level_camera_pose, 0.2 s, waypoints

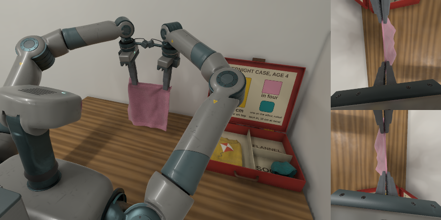R 27 371 911, -2 97 24, 42 -21 88, 4. L -123 370 950, 14 97 20, -16 22 -96, 4. Base. Camera 651, 3 48 88, 100 -6 0
R507593478498597524542479588004 L469593488514597520484522404004 B500500500

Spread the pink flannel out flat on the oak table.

R508589489498598521543482588000 L471589500512598517486519403006
